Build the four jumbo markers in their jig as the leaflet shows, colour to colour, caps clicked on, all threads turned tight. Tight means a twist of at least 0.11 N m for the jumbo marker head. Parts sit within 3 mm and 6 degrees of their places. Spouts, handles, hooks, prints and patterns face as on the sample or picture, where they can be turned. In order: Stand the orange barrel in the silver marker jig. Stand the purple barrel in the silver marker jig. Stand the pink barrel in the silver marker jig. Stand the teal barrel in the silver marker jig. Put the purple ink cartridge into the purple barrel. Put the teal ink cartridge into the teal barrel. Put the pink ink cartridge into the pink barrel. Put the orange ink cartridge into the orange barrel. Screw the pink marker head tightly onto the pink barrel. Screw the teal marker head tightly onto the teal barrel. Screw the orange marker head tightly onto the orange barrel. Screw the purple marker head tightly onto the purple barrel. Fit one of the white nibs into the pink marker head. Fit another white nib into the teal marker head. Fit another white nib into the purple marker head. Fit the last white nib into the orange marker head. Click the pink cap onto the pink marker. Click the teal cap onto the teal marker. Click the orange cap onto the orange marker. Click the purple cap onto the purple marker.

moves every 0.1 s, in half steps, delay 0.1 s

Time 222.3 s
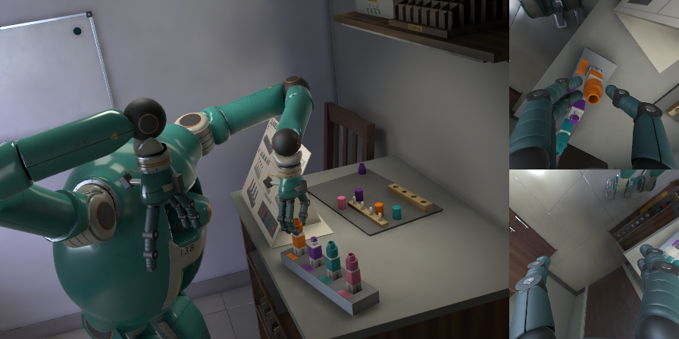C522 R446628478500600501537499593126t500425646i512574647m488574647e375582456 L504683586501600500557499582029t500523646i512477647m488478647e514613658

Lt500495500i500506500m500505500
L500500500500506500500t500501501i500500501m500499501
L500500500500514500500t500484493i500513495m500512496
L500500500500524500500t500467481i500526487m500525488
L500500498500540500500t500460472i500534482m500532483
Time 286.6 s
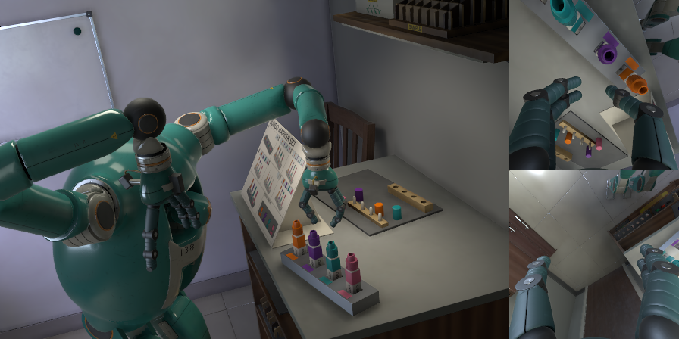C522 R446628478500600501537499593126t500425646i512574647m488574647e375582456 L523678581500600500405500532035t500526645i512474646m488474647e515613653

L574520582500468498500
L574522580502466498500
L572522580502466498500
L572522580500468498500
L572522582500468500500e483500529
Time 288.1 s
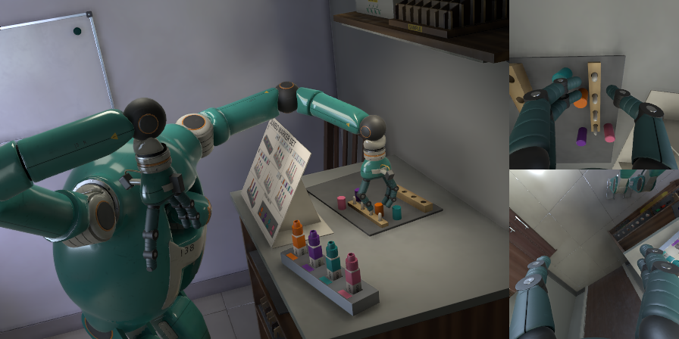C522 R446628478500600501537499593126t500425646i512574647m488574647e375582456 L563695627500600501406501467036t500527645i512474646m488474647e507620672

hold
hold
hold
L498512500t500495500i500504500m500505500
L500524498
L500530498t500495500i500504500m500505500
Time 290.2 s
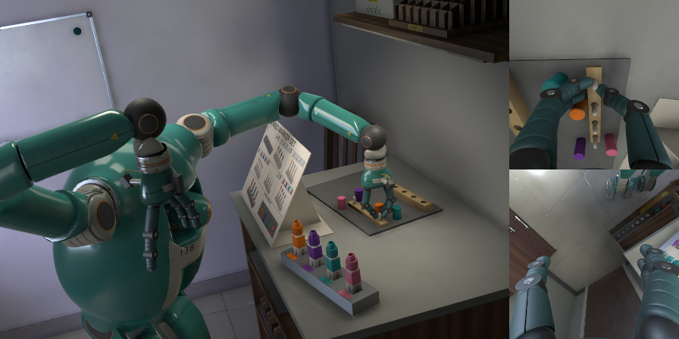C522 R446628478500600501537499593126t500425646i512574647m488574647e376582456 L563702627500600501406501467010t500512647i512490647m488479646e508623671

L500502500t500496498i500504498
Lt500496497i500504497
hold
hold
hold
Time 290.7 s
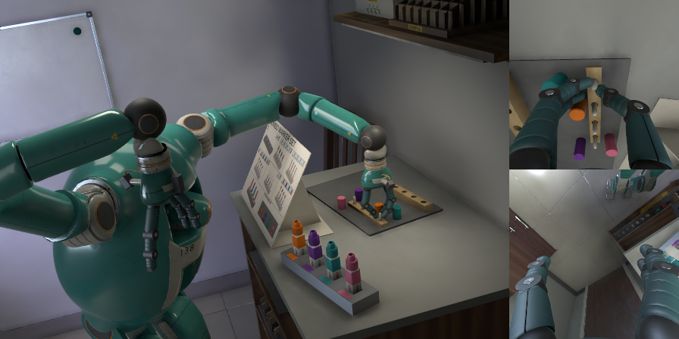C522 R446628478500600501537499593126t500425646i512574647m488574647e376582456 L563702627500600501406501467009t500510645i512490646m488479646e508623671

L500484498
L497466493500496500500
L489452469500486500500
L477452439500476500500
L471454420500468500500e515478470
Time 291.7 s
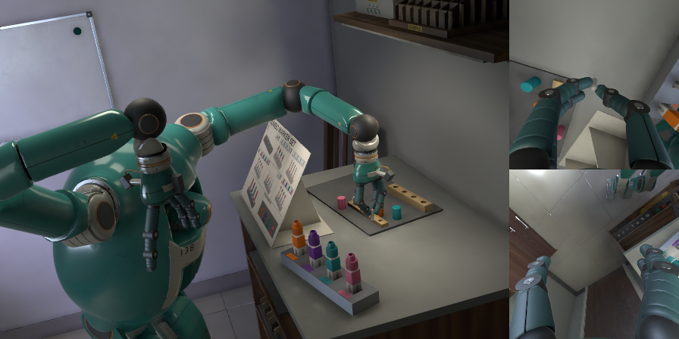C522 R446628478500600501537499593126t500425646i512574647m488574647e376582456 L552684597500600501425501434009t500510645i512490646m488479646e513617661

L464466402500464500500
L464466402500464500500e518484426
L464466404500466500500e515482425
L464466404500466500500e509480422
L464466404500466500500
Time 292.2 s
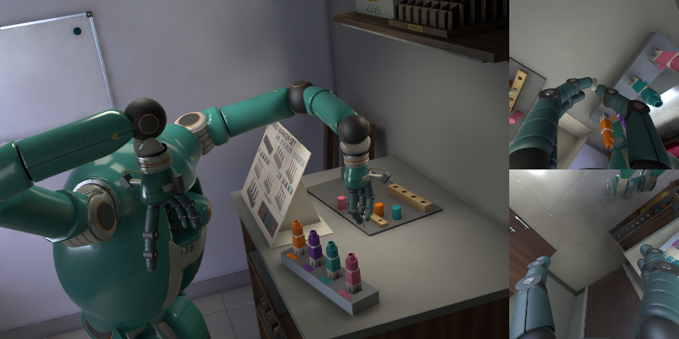C522 R446628478500600501537499593126t500425646i512574647m488574647e376582456 L543675571500600501449501414009t500510645i512490646m488479646e518613642

L466468404500466500500
L464474402500464500500
L466474406498466500500
L467482417498470500500
L474492433500476500500
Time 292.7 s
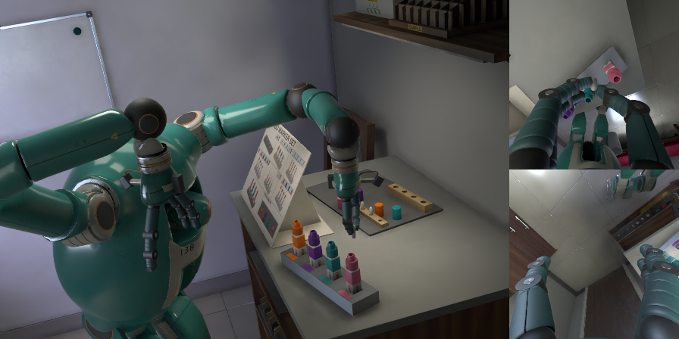C522 R446628478500600501537499593126t500425646i512574647m488574647e375582456 L534667545500600500479500402009t500510645i512490646m488479646e518609619

L485504458500484500500
L493512478498492500500
L497514493498496500500
L500510498
L500506500
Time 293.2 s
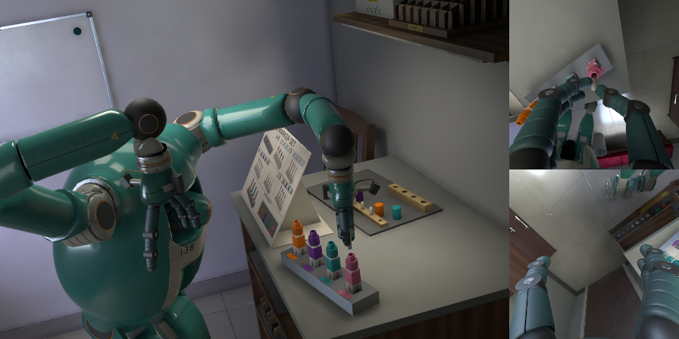C522 R446628478500600501537499593126t500425646i512574647m488574647e375582456 L531669537500600500490500401009t500510645i512490646m488479646e516610610

hold
hold
hold
L500508500503500495500
L498516500504500491500
L498518500502500492500
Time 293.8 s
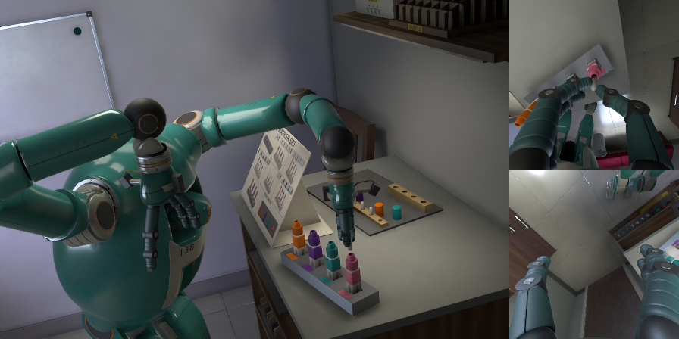C522 R446628478500600501537499593126t500425646i512574647m488574647e375582456 L531670537501600501490501401009t500510645i512490646m488479646e516610609

L500516500501500496500
L502512500
L500508500
hold
L500504500
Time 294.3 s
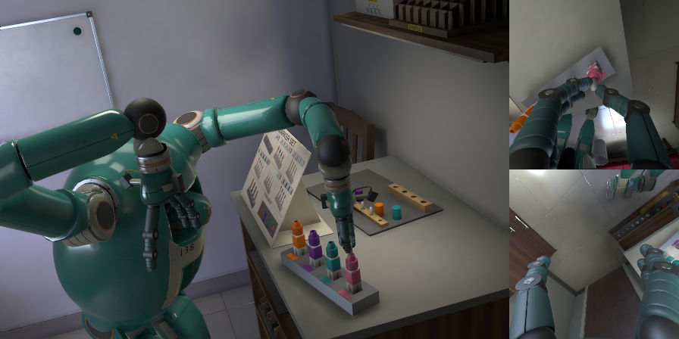C522 R446628478500600501537499593126t500425646i512574647m488574647e375582456 L531673537505600502490502401009t500510645i512490646m488479646e516611609

hold
hold
Lt500501501i500500501
Lt500501500i500500501
Li500499500m500499500
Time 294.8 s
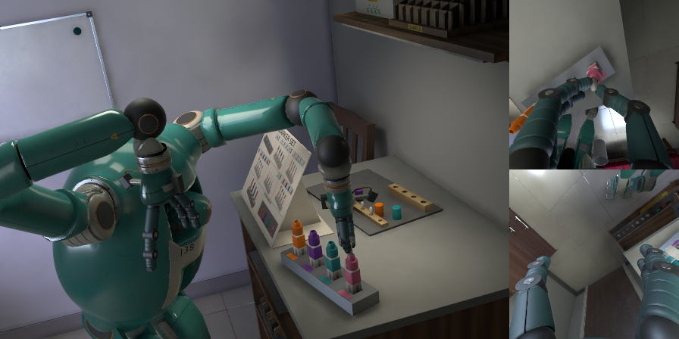C522 R446628478500600501537499593126t500425646i512574647m488574647e375582456 L531673537505600502490502401009t500510645i512490646m488479646e516611609

Lt500501499i500499499m500497500
Lt500503500i500497499m500496500
Lt500504500i500496500m500495500
Lt500515500i500486500m500488500
Lt500520500i500481500m500485500
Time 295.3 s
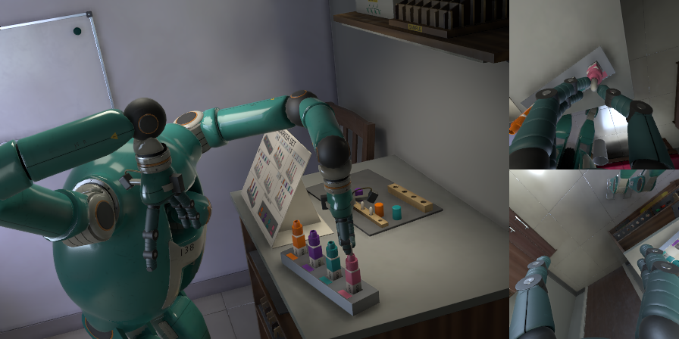C522 R446628478500600501537499593126t500425646i512574647m488574647e375582456 L531674537505600502490503401016t500514645i512486646m488475646e517612609

Li500484500m500489500
Lm500497500
Lt500504500i500496500m500503500
Lm500504500
L500502500
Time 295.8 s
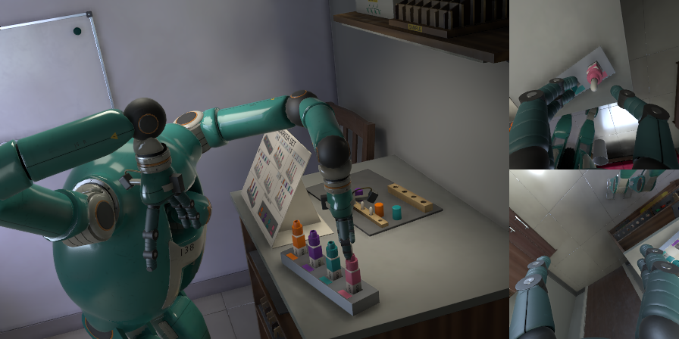C522 R446628478500600501537499593126t500425646i512574647m488574647e375582456 L531674537505600502490502401051t500533645i512468646m488464647e516612609

L500514500500500502500
L502532500499500504500
L502556500499502506500
L502574498498502508500
L502574498
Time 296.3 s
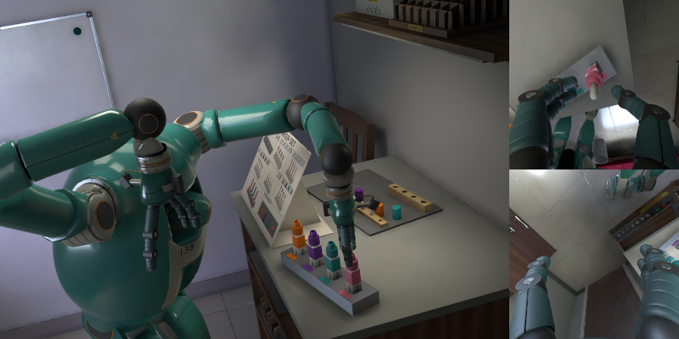C522 R446628478500600501537499593126t500425646i512574647m488574647e375582456 L531680537502600501489502401050t500534645i512468646m488466647e517616609

L500564500
L500548500
L500532500
L500524500
L500526502
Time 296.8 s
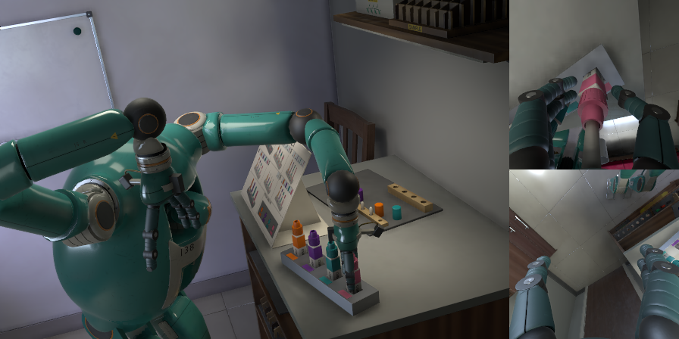C522 R446628478500600501537499593126t500425646i512574647m488574647e375582456 L531695537500600501489501401050t500534645i512468646m488466647e517624608

L500530502
L500532502
L500528502
L499526504e500506500
L499528504
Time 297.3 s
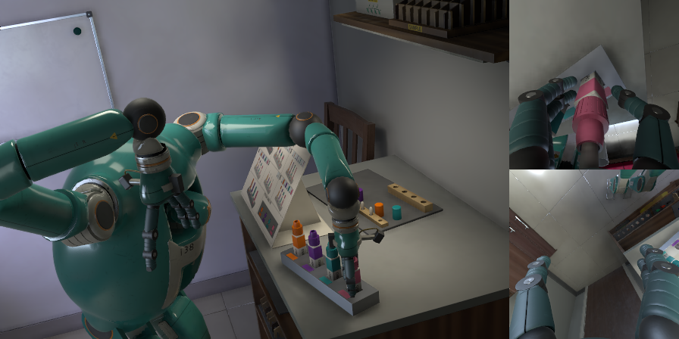C522 R446628478500600501537499593126t500425646i512574647m488574647e375582456 L531699536501600500489500401050t500534645i512468646m488466647e517626607

hold
hold
hold
L498512508t500497500i500503500m500503500
L498492508t500483496i500513497m500514497
L499462504t500496500i500504500m500504500
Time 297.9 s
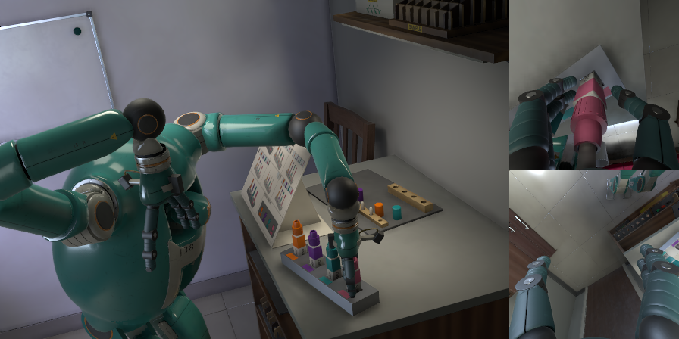C522 R446628478500600501537499593126t500425646i512574647m488574647e376582456 L531699536501600501489501401049t500534645i512468646m488467647e517625607

L500430502t500482495i500515497m500515497
L500416500t500507502i500496501m500496501
L498424502i500495501
L498442502t500510502i500494501
L498460500t500504501i500497501
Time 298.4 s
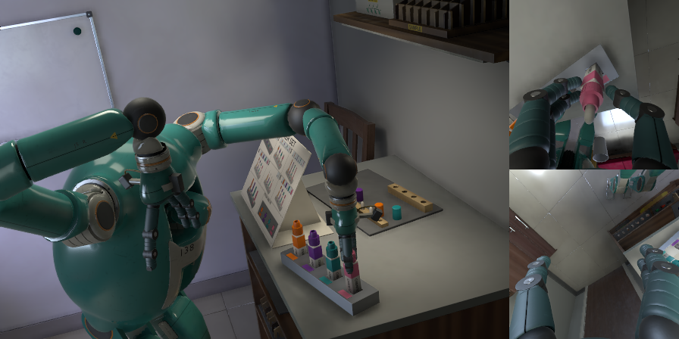C522 R446628478500600501537499593126t500425646i512574647m488574647e375582456 L531683537501600501489501401037t500528645i512473646m488474646e517617609

L500478500
L500488500t500499500
L500496500
hold
hold
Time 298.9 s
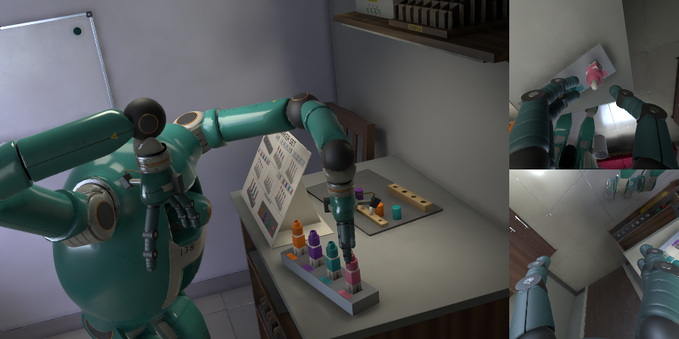C522 R446628478500600501537499593126t500425646i512574647m488574647e375582456 L530676537500600501489501401044t500531646i512470647m488471646e517614609

hold
Lt500481500i500519500m500508500
Lt500480500i500520500
hold
Li500508499
hold
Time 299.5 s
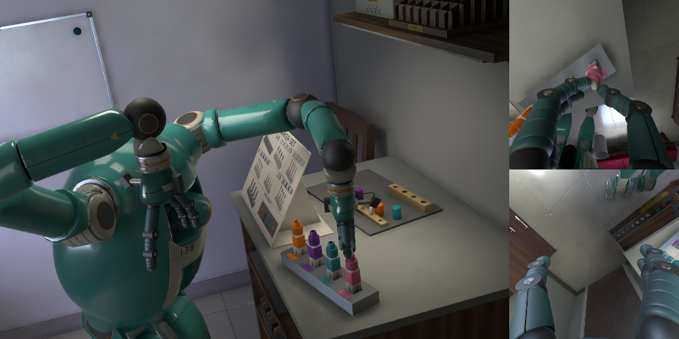C522 R446628478500600501537499593126t500425646i512574647m488574647e375582456 L531676537500600501489501401012t500512646i512488647m488478646e517614609

hold
Lt500498499i500503499
Lt500497500i500504499
Lt500496499i500505498
Li500506498
hold
Li500507498
hold
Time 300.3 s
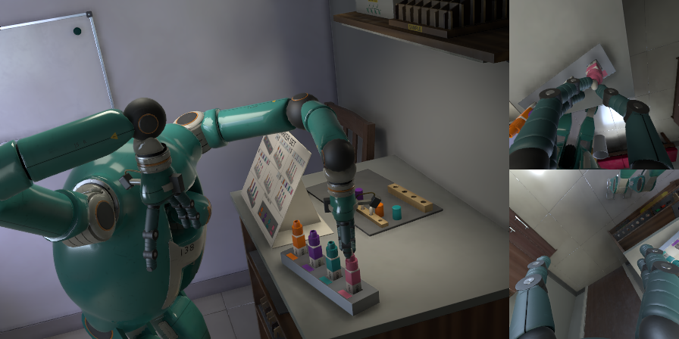C522 R446628478500600501537499593126t500425646i512574647m488574647e375582456 L531676537500600501489501401009t500511646i512490647m488479646e517614609

L500494500
L500490500
L500488500
L500492500
hold
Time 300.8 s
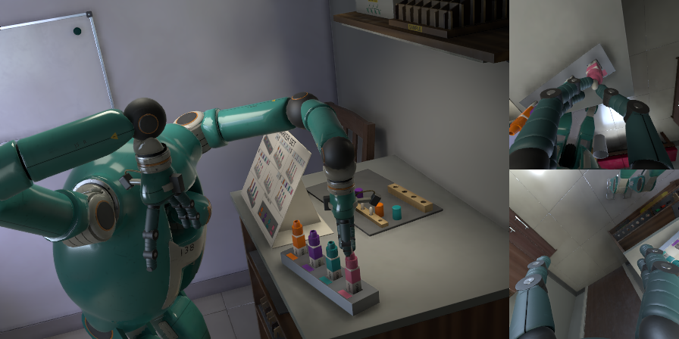C522 R446628478500600501537499593126t500425646i512574647m488574647e375582456 L530675537500600501489501401009t500511646i512491647m488479646e517613609

L500498500
L500498500
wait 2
L500506500
L500510500
L500512500
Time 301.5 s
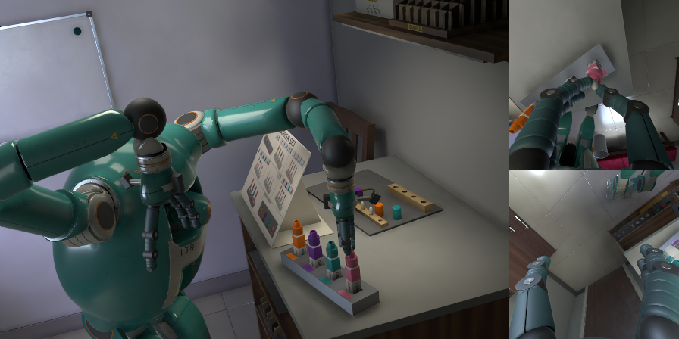C522 R446628478500600501537499593126t500425646i512574647m488574647e375582456 L531674537500600501489501401009t500511646i512491647m488479646e517613609

L500508500
hold
hold
hold
Lt500500499i500500499
Lt500499500i500501500
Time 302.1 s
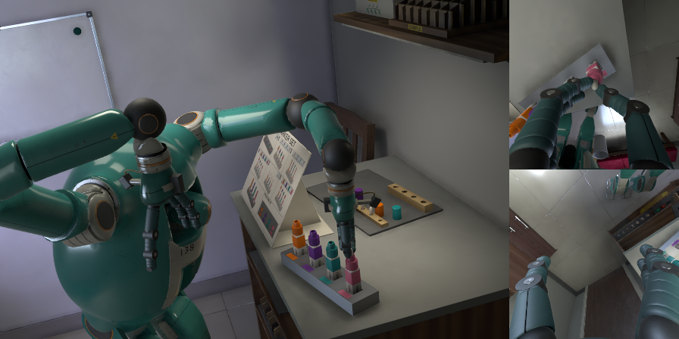C522 R446628478500600501537499593126t500425646i512574647m488574647e375582456 L531676537500600501489501401009t500511646i512491647m488479646e517614609

Lt500501500i500499500m500498500
Lt500503500i500498500m500497500
Lt500504500i500496500m500495500
Lt500511500i500489500m500492500
Lm500494500
